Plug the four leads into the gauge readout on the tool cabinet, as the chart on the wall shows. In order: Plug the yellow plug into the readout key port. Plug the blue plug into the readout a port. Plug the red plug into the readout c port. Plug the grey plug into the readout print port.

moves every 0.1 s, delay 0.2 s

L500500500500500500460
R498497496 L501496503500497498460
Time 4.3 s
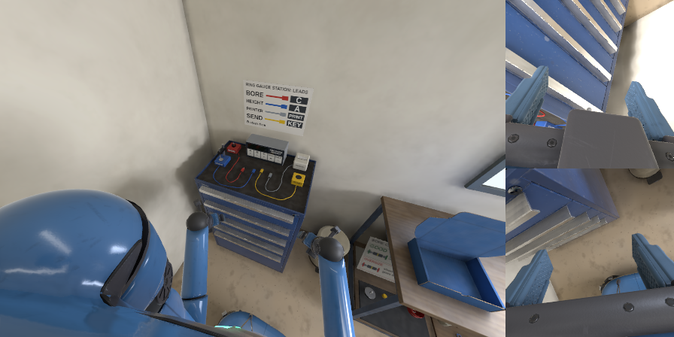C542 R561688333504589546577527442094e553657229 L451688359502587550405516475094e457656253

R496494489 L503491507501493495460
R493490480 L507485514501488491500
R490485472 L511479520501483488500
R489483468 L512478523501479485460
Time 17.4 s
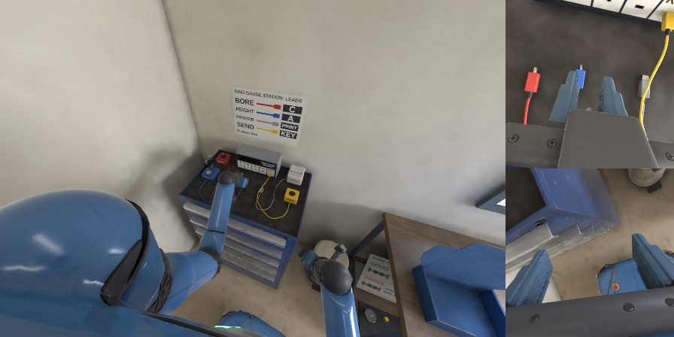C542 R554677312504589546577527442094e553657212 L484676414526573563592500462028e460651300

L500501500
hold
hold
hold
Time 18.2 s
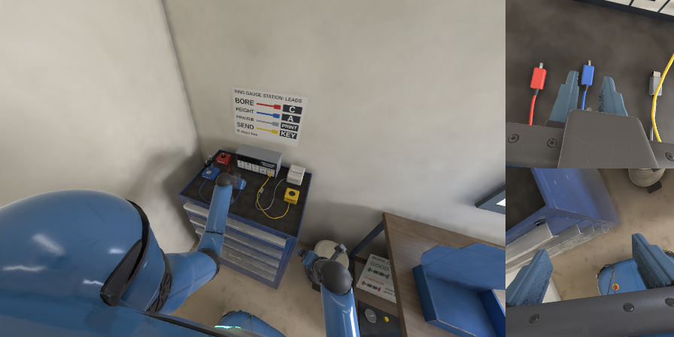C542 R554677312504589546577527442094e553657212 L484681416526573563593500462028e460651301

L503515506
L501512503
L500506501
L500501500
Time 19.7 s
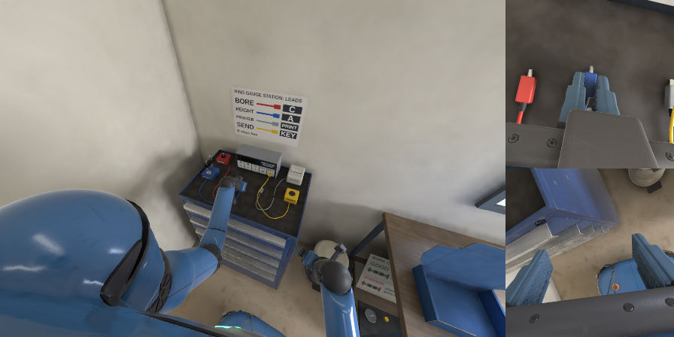C543 R554677312504589546577527442094e553657212 L486688419526573563593500462015e460650303

L506481520
L505483529
L499488536
L490494539
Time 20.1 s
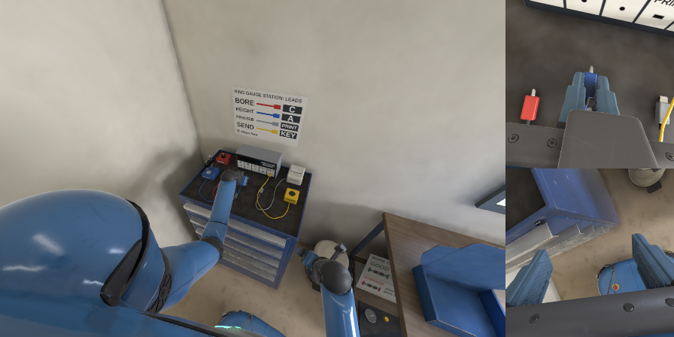C542 R554677312504589546577527442094e553657212 L488681428526573563593500462015e462645312

L480497534
L474498528
L479499521
L488499515
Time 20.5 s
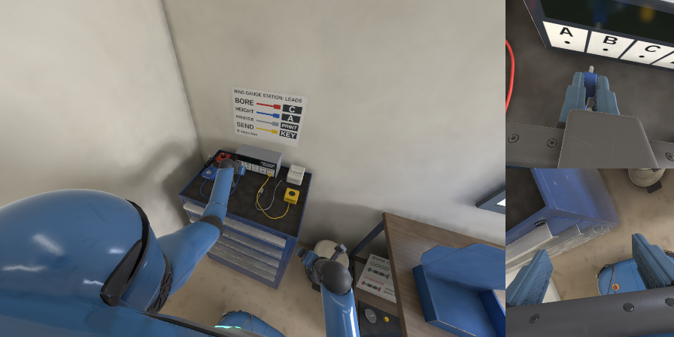C543 R554677312503589546577527442094e552657211 L481679443526573563592500462015e460635326

L495499508
hold
L500500499
hold
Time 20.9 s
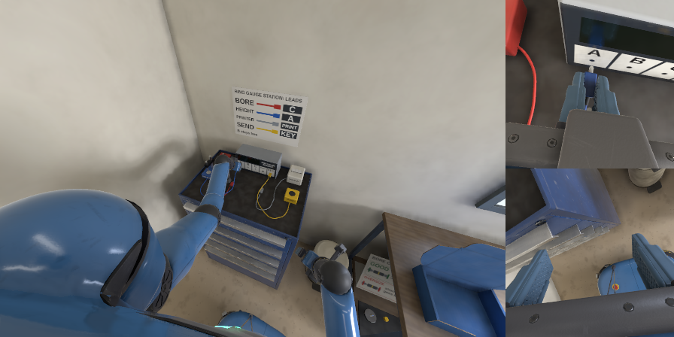C543 R554677312504589546577527442094e553657212 L477679448526573563593500462015e459632331

hold
hold
L501501503500501500500
L502501505
L502499506
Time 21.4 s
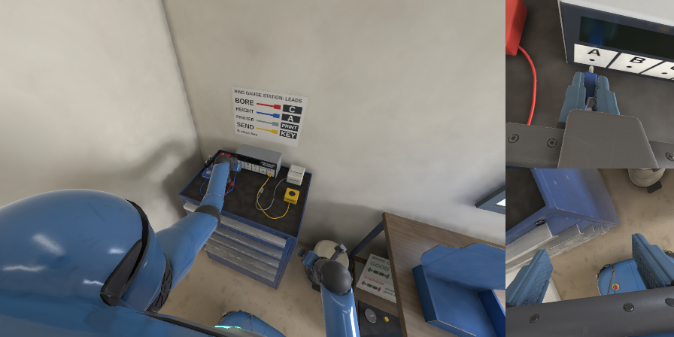C542 R554677312504589546577527442094e553657212 L477679448526573563592500462015e459631332

L502499505
L503500506
L503499507
L504500508
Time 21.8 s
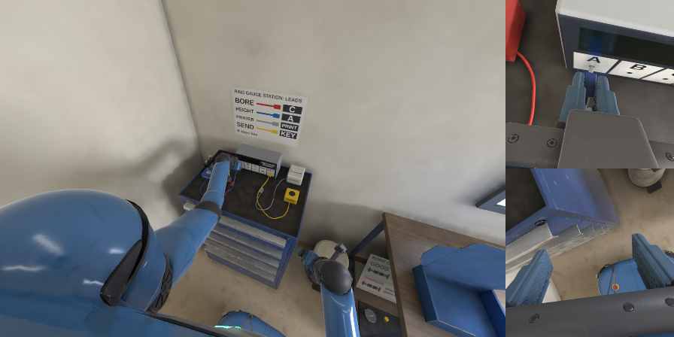C542 R554677312504589546577527442094e553657212 L478680451526573563592500461015e459628335

L504500509
L504500509
L504500510
hold
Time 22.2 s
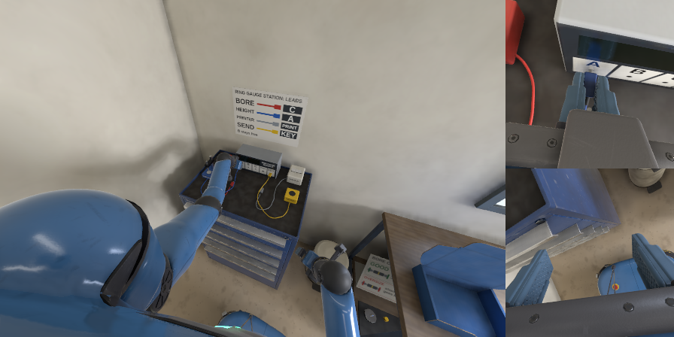C542 R554676312504588547577527443094e553657213 L479680452526574562592500461015e460625338

hold
L501500504
L501499502
L500499500
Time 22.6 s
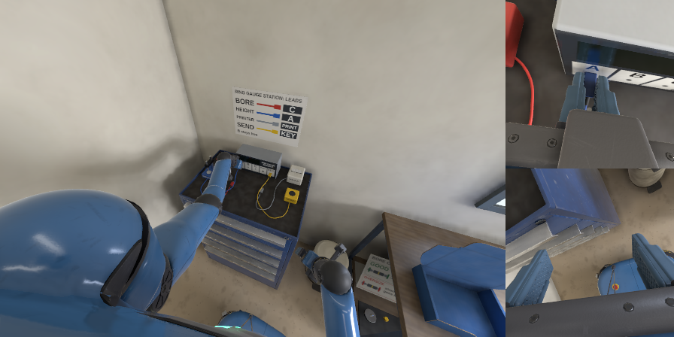C542 R554676312504588546577527443094e553657213 L479680453526574562592500462015e460625338

L500499499
hold
L500499499501500500500
hold
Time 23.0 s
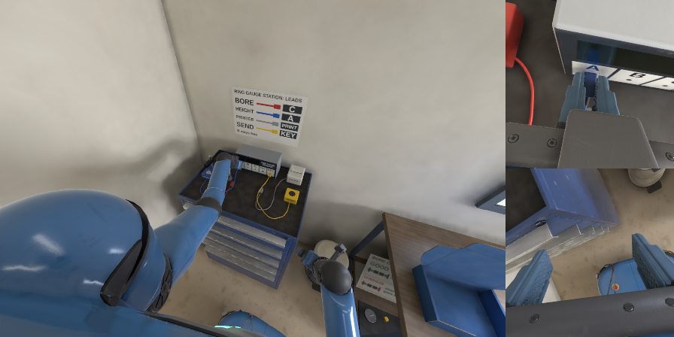C543 R554677312504589546577527442094e553657211 L479680452526573563592500462015e459627335

hold
L500499498
hold
hold
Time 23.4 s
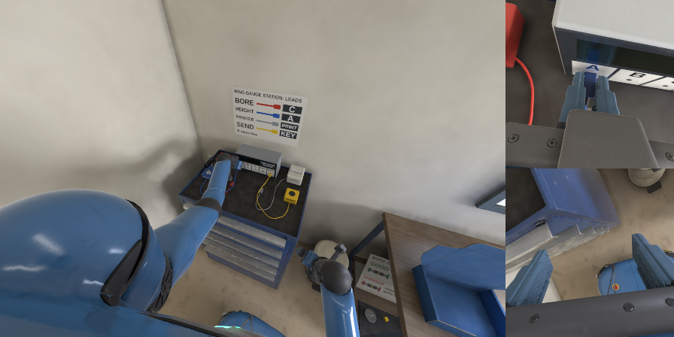C543 R554677312504589546577527442094e553657211 L479680451526573563592500462015e459627335

L499499497500500500513
hold
hold
hold
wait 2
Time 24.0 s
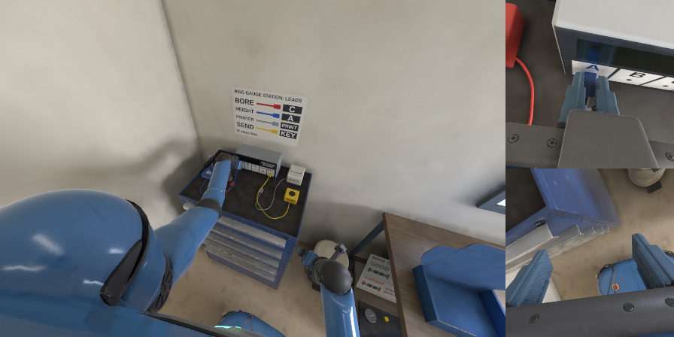C543 R554677312503589546577527442094e552657211 L479680451526573563592500462022e459628334

L499497497
L496491491
L492486481
L489482470
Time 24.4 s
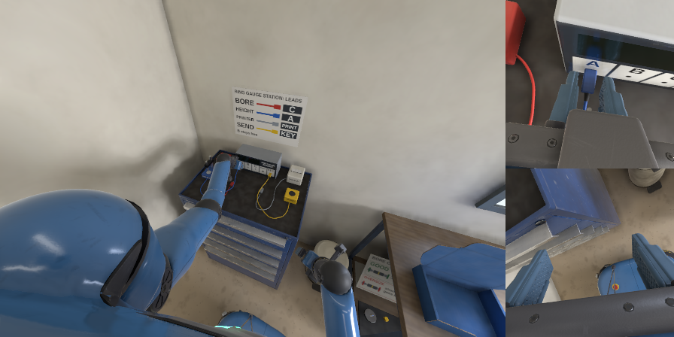C542 R554677312504589546577527442094e553657212 L478678450526573563592500462028e459630332

L486485461
L483493455
L483502454
L485508457
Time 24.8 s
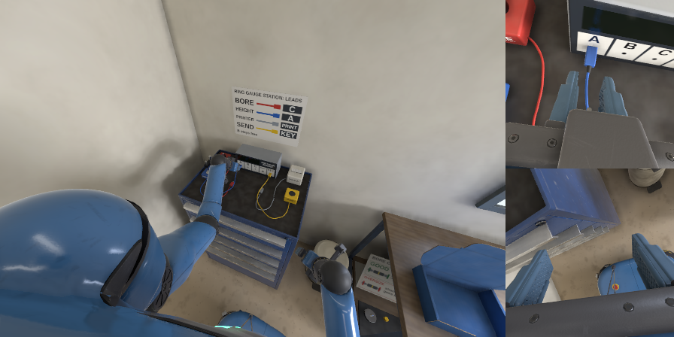C543 R554677312503589546577527442094e553657212 L473672436526573563592500462028e456643317

L488511466
L492513476
L496510487
L499504495500499500500
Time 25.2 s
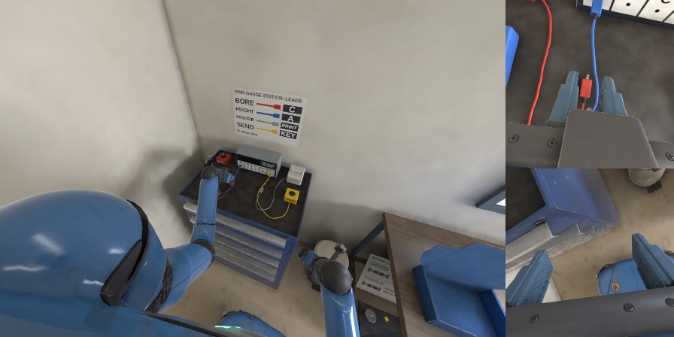C542 R554677312503589546577527442094e553657212 L466675419526573563592500462028e454650303

L500501499
hold
hold
hold
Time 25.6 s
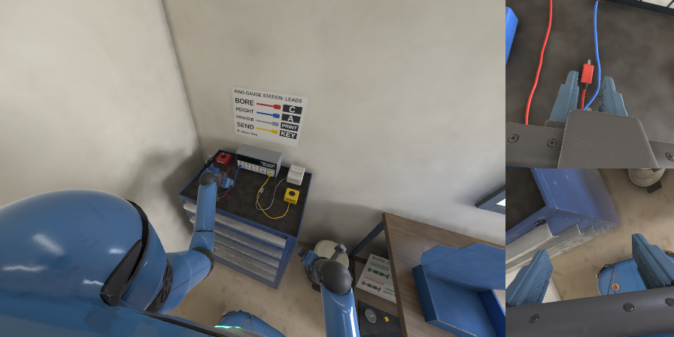C543 R554677312504589546577527442094e553657212 L466677416525573564593500463028e454651301

L499500509500500500505
L499500521
L499500534
L499502542499501500500
L499506541
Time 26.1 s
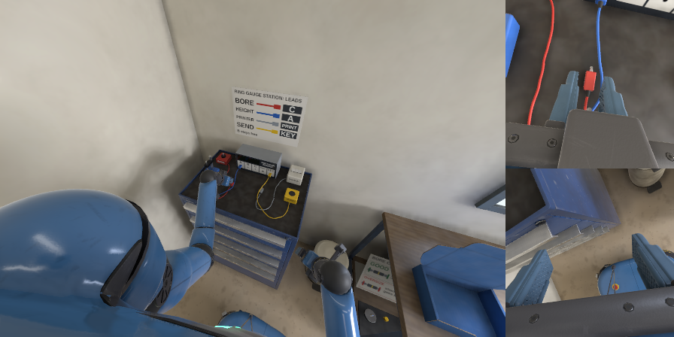C542 R554677312504589546577527442094e553657212 L465677423525573564593500463028e454647309

L500511535
L502518521
L506521507
L513515497
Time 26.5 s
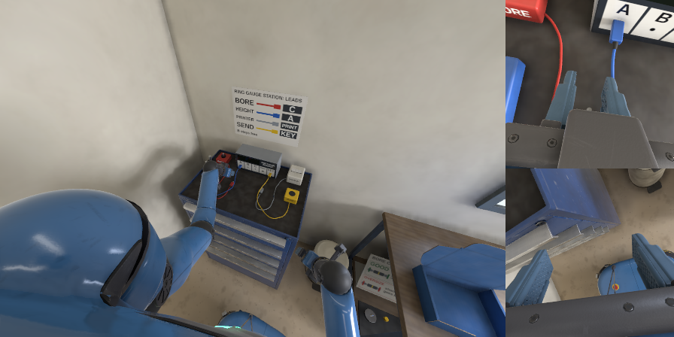C543 R554677312504589546577527442094e553657211 L465681439526573563592500462033e453638323

L518506492
L517503487
L512502485
L503502482
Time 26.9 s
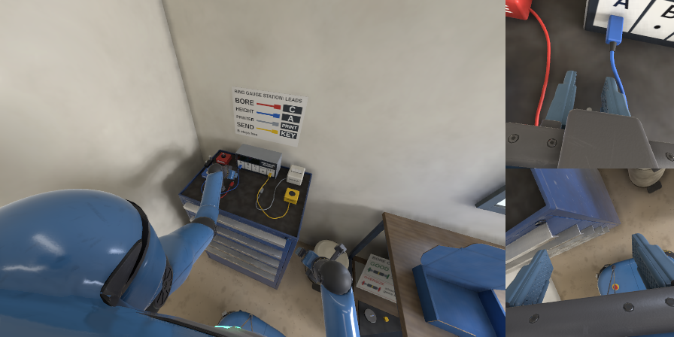C542 R554677312504589546577527442094e553657212 L471687438526573563592500462033e456640321

L495501479
L491501478
L491501479
L492501481
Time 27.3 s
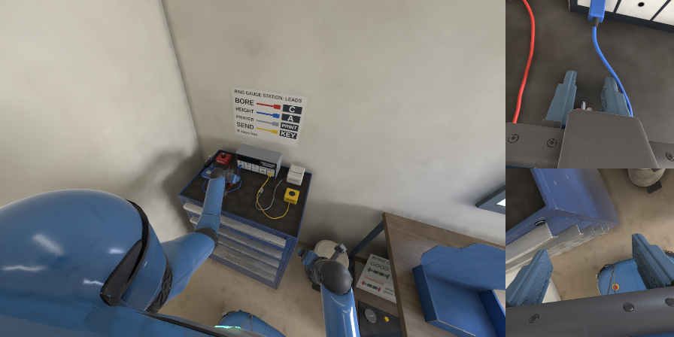C543 R554677312503589546577527442094e552657211 L472688430526573563592500462033e456646312

L494501484
L497500491
hold
hold
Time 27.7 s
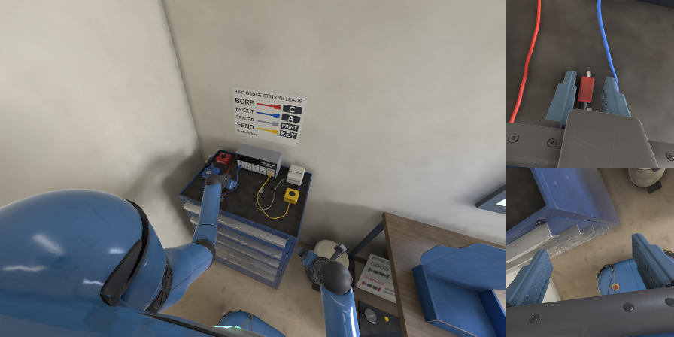C542 R554677312504589546577527442094e553657212 L468688422526573563592500462033e455649305

hold
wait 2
L499500500500500500495
L498500500500500500467
L498500500
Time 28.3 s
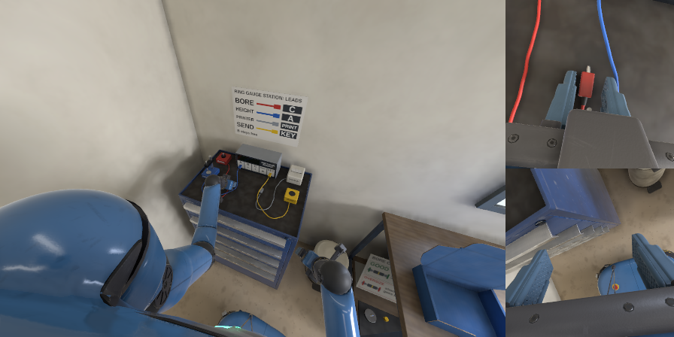C542 R554677312504589546577527442094e553657212 L468688422526573563592500462033e455649305

hold
hold
hold
hold
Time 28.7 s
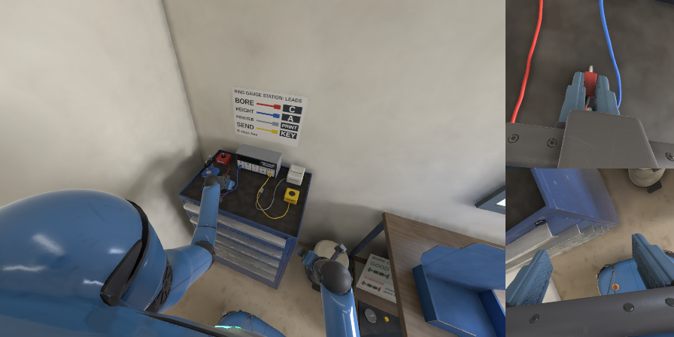C542 R554677312504589546577527442094e553657212 L468688422526573563592500462015e455649305

L500491500
L500480500
L502472501
L507471503
L519478508
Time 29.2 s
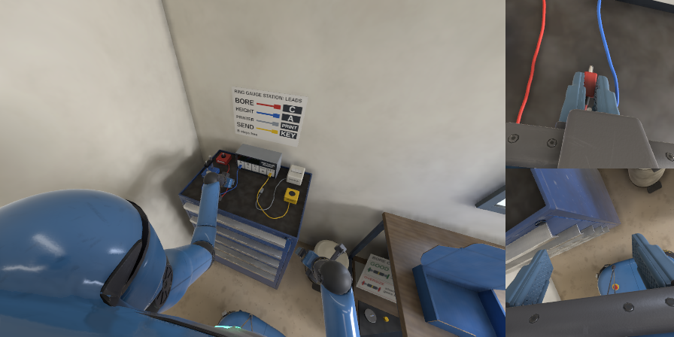C543 R554677312504589546577527442094e553657212 L468681422526573563592500462015e455649306

L531488512
L537496514
L539499515
L539499516
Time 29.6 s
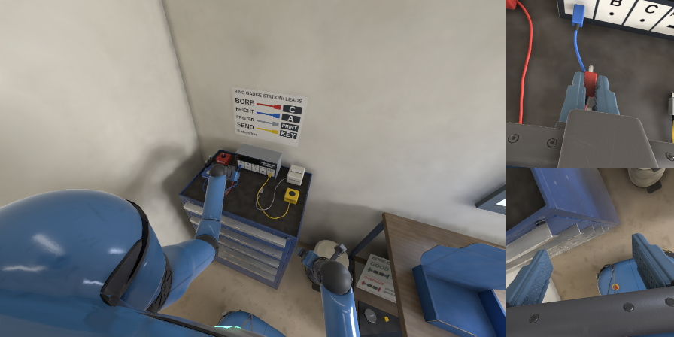C542 R554677312504589546577527442094e553657212 L480675427526574563592500462015e459646312

L537500515
L531503514
L524506513
L515510512
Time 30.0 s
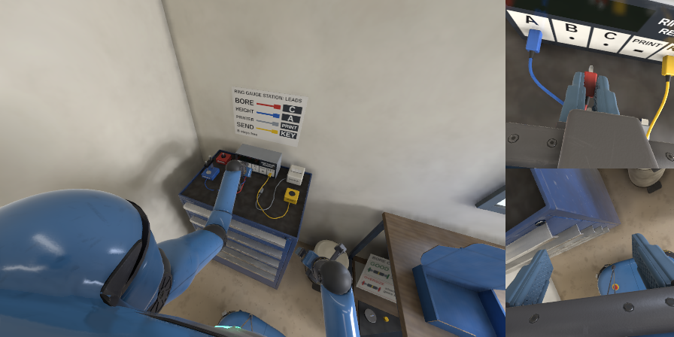C543 R554677312504589546577527442094e552657212 L496675434526574563592500462015e466641319

L507511511
L502507507
hold
hold
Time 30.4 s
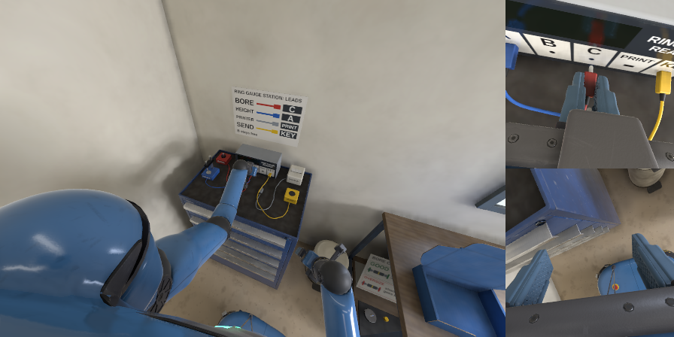C543 R554677312504589546577527442094e553657211 L501680438526573563592500462015e468637323

hold
hold
hold
L501500502
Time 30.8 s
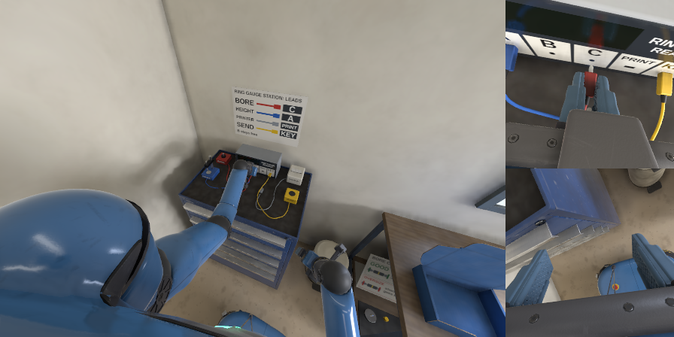C542 R554677312504589546577527442094e553657212 L501679438526573563592500462015e468637323

L501500504
L502500505
L502499506
L503499506
L503500507
